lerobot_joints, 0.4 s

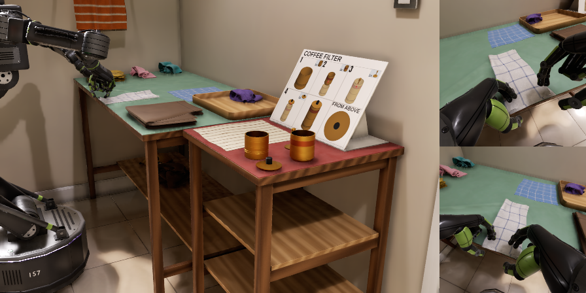R joints 78 35 -100 124 38 -62 113, 396 6 847, -13 46 -88, 99 1 -15, 38, tips 15 20 124, 24 74 125, 6 74 125, -10 40 66, -21 39 60. L joints 66 53 -95 123 33 -50 99, 408 90 801, -11 -45 -89, -99 0 12, 38, tips 15 -20 124, 23 -74 126, 6 -73 125, -10 -40 66, -21 -39 59. Torso joints 380. Base. Camera -59 -2050 1243, 43 84 -31, 89 -46 -1
{"right_j1.pos": 77.8, "right_j2.pos": 35.3, "right_j3.pos": -100.4, "right_j4.pos": 124.1, "right_j5.pos": 37.6, "right_j6.pos": -61.7, "right_j7.pos": 113.1, "right_grip.pos": 40, "right_thumb_x.pos": 14.7, "right_thumb_y.pos": 20.3, "right_thumb_z.pos": 124.1, "right_index_x.pos": 23.9, "right_index_y.pos": 73.5, "right_index_z.pos": 125.3, "right_middle_x.pos": 6.2, "right_middle_y.pos": 73.7, "right_middle_z.pos": 125.4, "right_ring_x.pos": -10.1, "right_ring_y.pos": 40.2, "right_ring_z.pos": 65.9, "right_little_x.pos": -21.4, "right_little_y.pos": 39.2, "right_little_z.pos": 59.7, "left_j1.pos": 65.7, "left_j2.pos": 52.7, "left_j3.pos": -95.5, "left_j4.pos": 123.2, "left_j5.pos": 33.1, "left_j6.pos": -50.3, "left_j7.pos": 98.6, "left_grip.pos": 40, "left_thumb_x.pos": 14.7, "left_thumb_y.pos": -20.0, "left_thumb_z.pos": 124.4, "left_index_x.pos": 23.4, "left_index_y.pos": -73.9, "left_index_z.pos": 125.6, "left_middle_x.pos": 6.1, "left_middle_y.pos": -72.8, "left_middle_z.pos": 124.9, "left_ring_x.pos": -9.8, "left_ring_y.pos": -40.0, "left_ring_z.pos": 66.2, "left_little_x.pos": -21.4, "left_little_y.pos": -39.3, "left_little_z.pos": 59.3, "t1.pos": 380.3, "forward.pos": 0.0, "left.pos": 0.0, "turn_left.pos": 0.0}

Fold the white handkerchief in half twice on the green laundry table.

{"right_j1.pos": 77.6, "right_j2.pos": 34.9, "right_j3.pos": -100.2, "right_j4.pos": 124.1, "right_j5.pos": 37.2, "right_j6.pos": -62.1, "right_j7.pos": 113.5, "right_grip.pos": 40, "right_thumb_x.pos": 14.8, "right_thumb_y.pos": 20.2, "right_thumb_z.pos": 124.0, "right_index_x.pos": 23.9, "right_index_y.pos": 72.9, "right_index_z.pos": 125.3, "right_middle_x.pos": 6.2, "right_middle_y.pos": 73.2, "right_middle_z.pos": 125.3, "right_ring_x.pos": -10.1, "right_ring_y.pos": 40.2, "right_ring_z.pos": 65.9, "right_little_x.pos": -20.8, "right_little_y.pos": 39.3, "right_little_z.pos": 59.6, "left_j1.pos": 65.6, "left_j2.pos": 52.8, "left_j3.pos": -95.7, "left_j4.pos": 123.0, "left_j5.pos": 33.3, "left_j6.pos": -50.2, "left_j7.pos": 98.5, "left_grip.pos": 43, "left_thumb_x.pos": 14.8, "left_thumb_y.pos": -19.9, "left_thumb_z.pos": 124.4, "left_index_x.pos": 23.4, "left_index_y.pos": -73.9, "left_index_z.pos": 125.6, "left_middle_x.pos": 5.2, "left_middle_y.pos": -77.7, "left_middle_z.pos": 126.2, "left_ring_x.pos": -9.9, "left_ring_y.pos": -40.1, "left_ring_z.pos": 65.7, "left_little_x.pos": -21.2, "left_little_y.pos": -39.3, "left_little_z.pos": 59.3, "t1.pos": 380.2, "forward.pos": 0.0, "left.pos": 0.1, "turn_left.pos": 0.0}
